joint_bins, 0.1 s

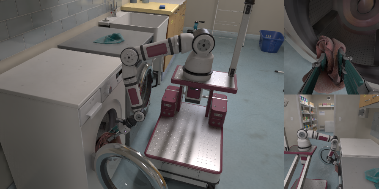R joints 78 100 14 98 1 -65 152, 523 -451 450, 26 -69 -68, -88 -46 12, 26. Torso joints 357. Camera 1566 39 1435, -83 -23 -51, -29 96 4

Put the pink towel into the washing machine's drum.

130 136 127 111 125 127 130 38 128
